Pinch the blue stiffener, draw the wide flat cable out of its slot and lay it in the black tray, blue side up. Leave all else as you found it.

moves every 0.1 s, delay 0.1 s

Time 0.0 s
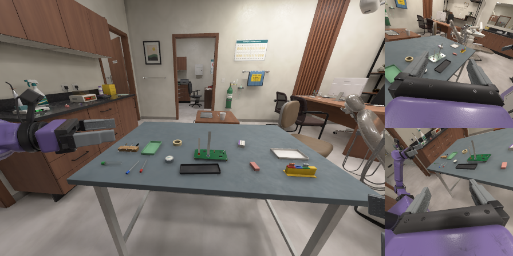C522 R552538273435529570576522562094e629584196 L443531330587507549549499413094e366583248

hold
R500498500 L500498500
R500492500e500492500 L500492500e500492500
R500484500e500484499 L500484500e500484500
R500477500e500477500 L500477500e500477500
R500472499e501473503 L500472500e500475503
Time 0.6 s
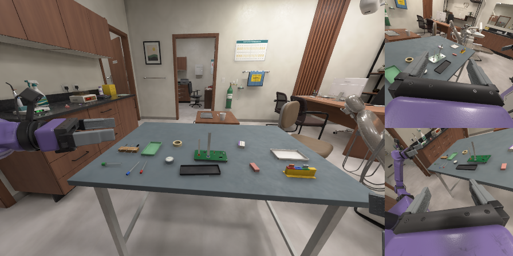C522 R552537273435529570576522562094e629584197 L443530330587507549549499413094e366583248

R500473500e501474503 L500473500e500475503
R500475500e501476502 L500475500e500477501
R500477500e500478501 L500477500e500478500
R500479500e500479500 L500479500e500479500
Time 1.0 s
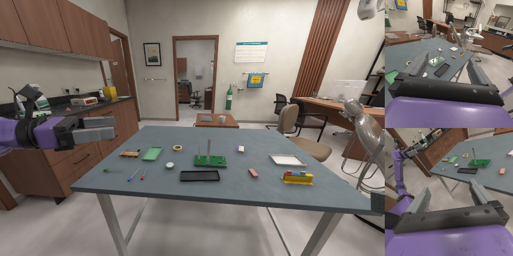C522 R552536273435529570576522562094e629582198 L443529330587507549549499413094e366581249

R500480500e500480500 L500480500e500480500
R500481500e500481499 L500481500e500481499
R500480500e500480500 L500479500e500480500
R500480500e500480500 L500480500e500480500
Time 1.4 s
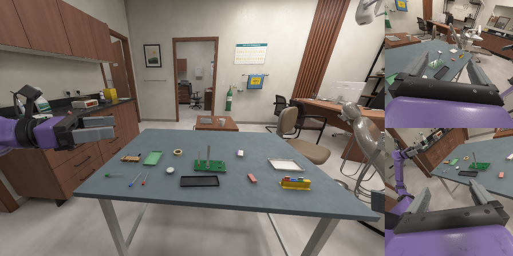C522 R552536273435529570576522562094e629583198 L443529330587507549549499413094e366582249

R500480500e500480500 L500480500e500480500
R500482500e499481498 L500482500e500481498
R500487500e498485495 L500487500e499482495
hold
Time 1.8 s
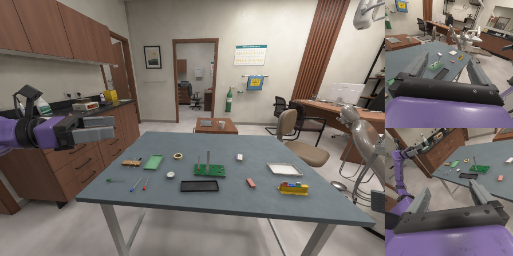C522 R552536273435529570576522562094e629583197 L443529330587507549549499413094e366583249

hold
hold
hold
R500499500
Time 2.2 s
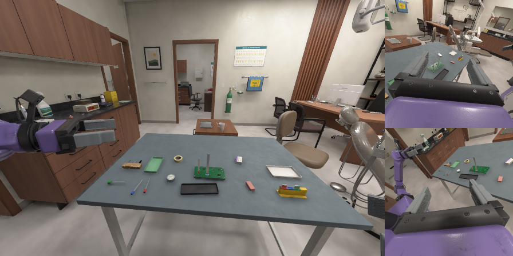C522 R552538273435529570576522562094e629584196 L442531330587507549549499413094e366583248

hold
L504505503500501501500
L510513508499501502500
L517524516498502503500
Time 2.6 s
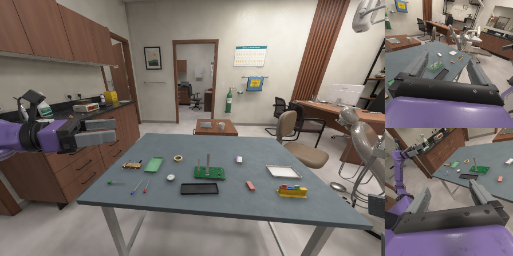C522 R552538273435529570576521562094e629584197 L444533331587508548548499412094e366583249

L523533522498502504500
L527539525499502504500
L530541527499502504500
L530542527499502503500
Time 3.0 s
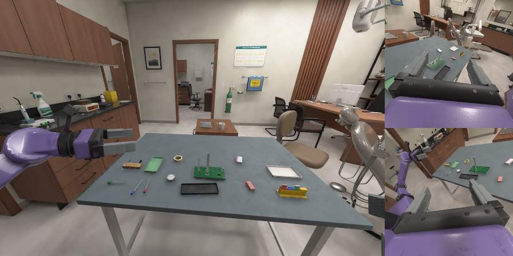C522 R552538273435529570576522562094e629584196 L454546340588513545546500411094e367581254

L531543527498501503500
L531543527498501504500
L531542527498501504500
L531541528499502504500
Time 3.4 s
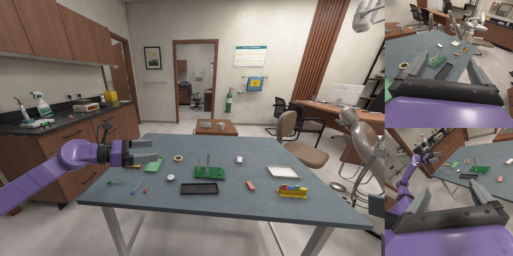C522 R552538273435529570576521562094e629584196 L464561349588518543544500410094e368579260

L532542528499502504480
L532542528499501504500
L532541527498501503474
L533540526498501503500
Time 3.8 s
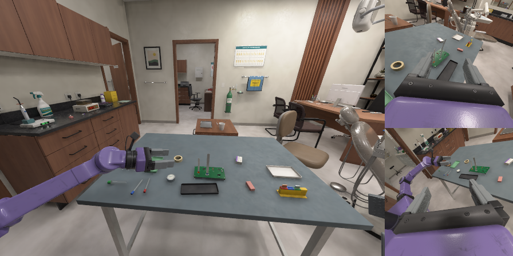C522 R552538273435529570576522562094e629584196 L478578361589524540541500409054e375577276

L534540526498502504480
L535540526499502504500
L536540526499501504500
L537539525499501503500
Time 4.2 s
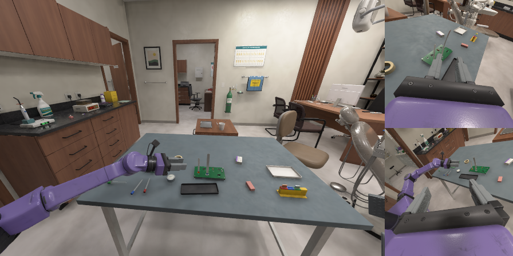C522 R552538273435529570576522562094e629584196 L489592370588528537538500408034e382578286

L538537525499501503500
L539535523498501503500
L539532521498501504500
L536526518499501504500
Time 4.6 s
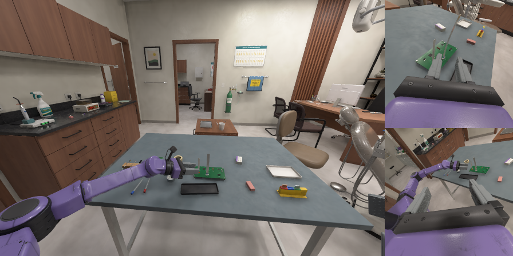C522 R552538273435529570576522562094e629584196 L504606379588533534536500407034e395581299

L532520514499501504500
L526515510
L520510508
L513507506
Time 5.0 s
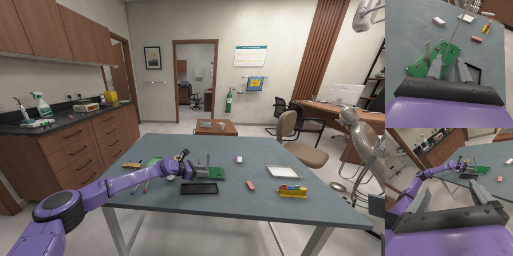C522 R552538273435529570576522562094e629584196 L515614384587537532535500406034e408583306

L509504504500500500500
L505503502
L503501501
hold
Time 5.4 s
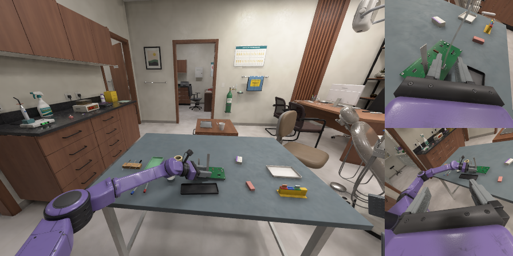C522 R552538273435529570576522562094e629584196 L519616385587537532535500406034e412585308

hold
hold
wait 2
L500500503501504501492
L500501505501508501480
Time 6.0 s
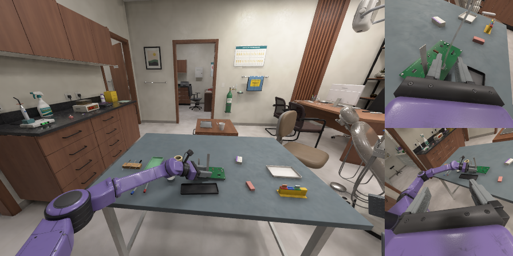C522 R552538273435529570576522562094e629584196 L519615385587538531534500406028e413585308

L500501505501513501500
L500502504501517500493
L500501502501520500500
L500503500501520499500
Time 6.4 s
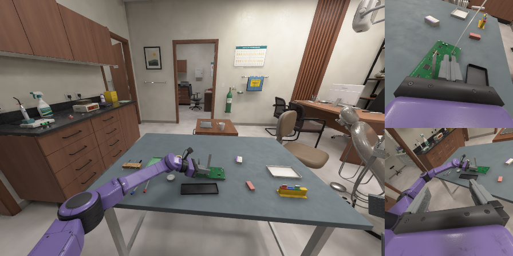C522 R552538273435529570576522562094e629584196 L519616387591538516517502401004e418588310

L500503499501515500500
L500504499501511500500
L500503499501506500500
hold
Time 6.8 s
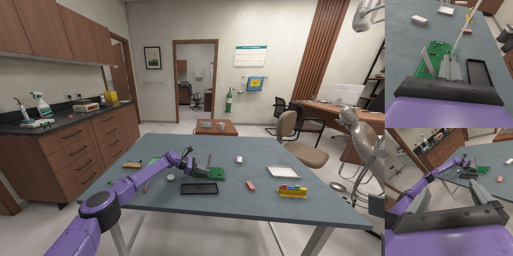C522 R552538273435529570576522562094e629584196 L519617387593538499498503400004e429590312

L500501500500501500500
hold
L500500500500500500495
hold
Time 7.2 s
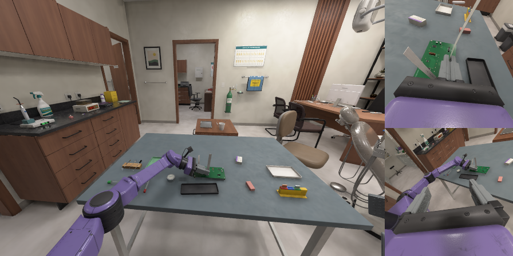C522 R552538273435529570576522562094e629584196 L519617387593538498496503400004e432590312

hold
hold
hold
hold
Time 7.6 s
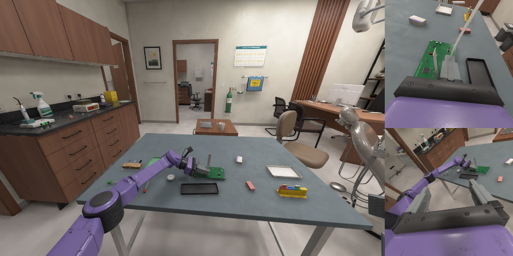C522 R552538273435529570576522562094e629584196 L519617387593537498496503400000e432590312

hold
L500498500
L500496500
L500493500
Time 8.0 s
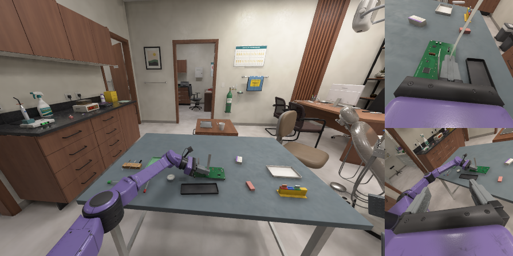C522 R552538273435529570576522562094e629584196 L519617386593538498496503400000e432590312

L500489500
L500482499
L499477497500499499500
L499486495497497499500
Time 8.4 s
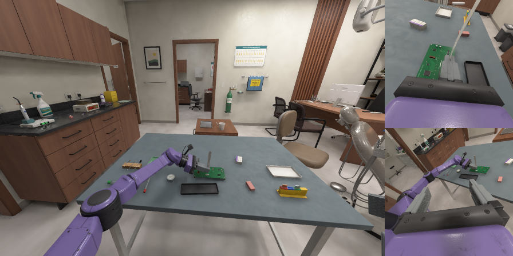C522 R552538273435529570576522562094e629584197 L519613386593537498496503400000e431588313

L499491495494495498500
L498493494489491496500
L498493493486488494500
L498493493484487493500
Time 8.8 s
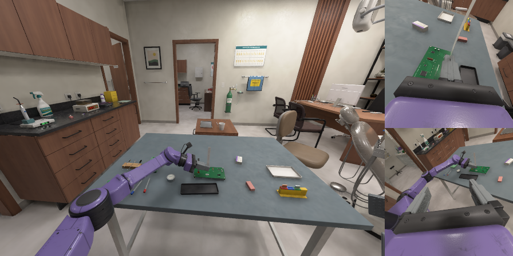C522 R552538273435529570576522562094e629584196 L518609384594534502505493400000e424587312

L498493494484486493500
L499493495484486494500
L499494494484486494500
L498494493484487493500
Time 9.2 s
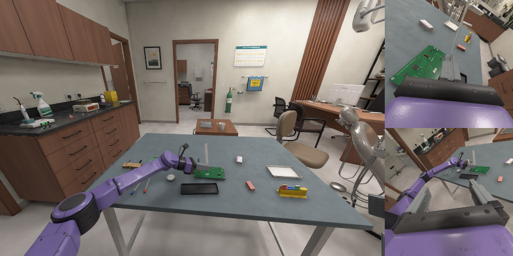C522 R552538273435529570576522562094e629584196 L518607382595528513521472407000e415589309

L498494493484487493500
L498494493483486493500
L499494493483486494500e483495492
L499495493484486494500e485493493
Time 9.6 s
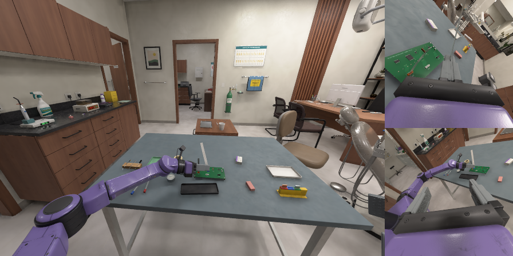C522 R552538273435529570576522562094e629584196 L517604380594523525534450420000e408588306

L499495492484486494500e487491494
L499496492484486494500
L500495492483487494500
L500496492483486494500
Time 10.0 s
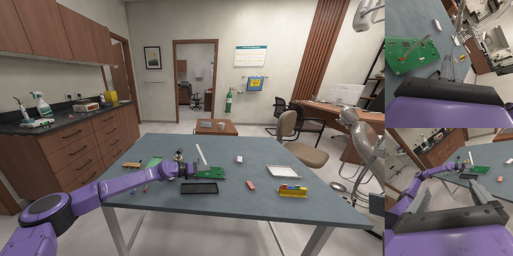C522 R552537273435529570576522562094e629584197 L517602376589523539543430442000e402581303

L501497491483486494500
L501498490484486494500
L501498490484486494500e513445494
L501499491483486494500e520441492
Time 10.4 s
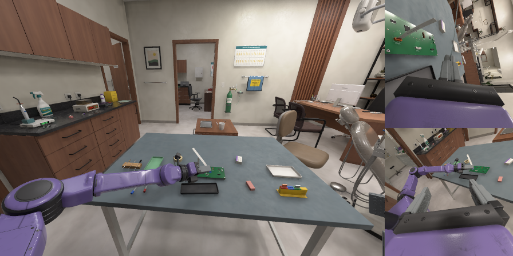C522 R552537273435529570576522562094e629584197 L517601373584524548544418464000e403569302

L501499490483486494500e526443490
L502502490483486494500e530449489
L502504490483486494500e534453487
L503506491483486494500e545451483
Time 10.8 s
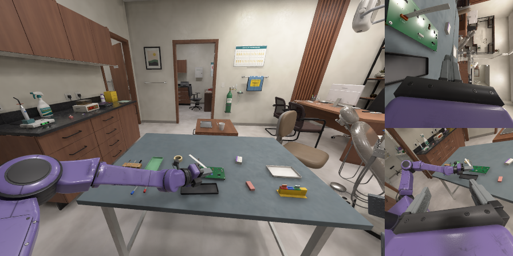C522 R552538273435529570576522562094e629584196 L518602369576529558540409494000e414545298

L504508492483486495500e559448477
L504509493483485495500e572451471
L504511493483485495500e577460466
L503512494483485494500e575472464
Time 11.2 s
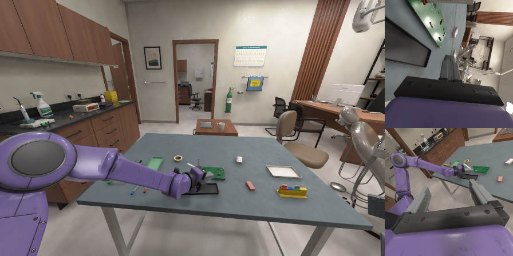C522 R552538273435529570576522562094e629584196 L519604367568536564533407518000e430531292

L502512496484486494500e568484466
L502513496483486494500e556492471
L502513496483486494500e542498477
L502513496483485494500e530500484
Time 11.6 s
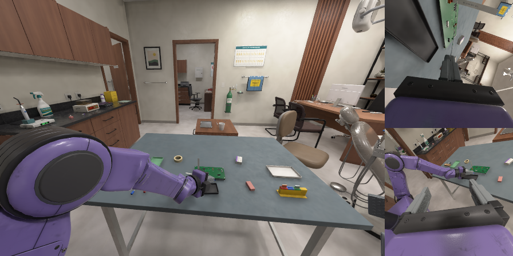C522 R552538273435529570576522562094e629584196 L519609365560545567519411542000e455523280

L501513497484485494500e520502490
L501513498485487495500e513502495
L500512498488490496500e508503498
L500508499492494497500
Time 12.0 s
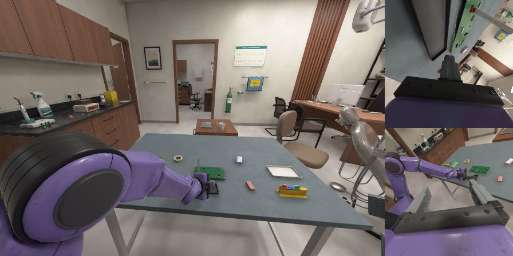C522 R552538273435529570576522562094e629584196 L520614364551555567502422562000e465524275

hold
L500500500499499500500
hold
hold
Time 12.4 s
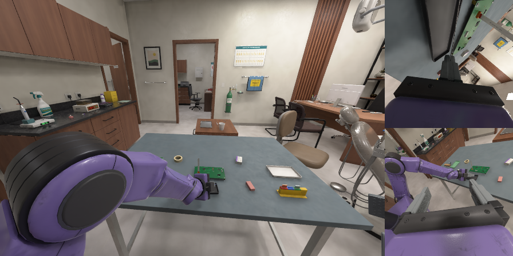C522 R552538273435529570576522562094e629584196 L520615364550556566499424565000e465524275

hold
L499506500499501501500
L499512500498501501500
L500514500497501502500
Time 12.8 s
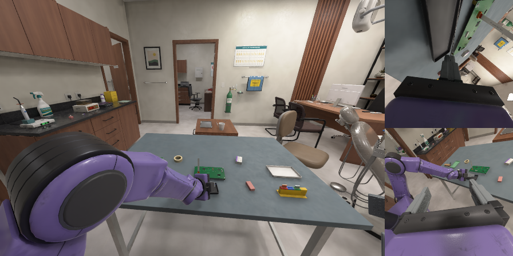C522 R552538273435529570576522562094e629584196 L520617364549558565501425566000e465525277

L500513500497501502500
L500510499
L500506499499501501510
L500503500499501500507
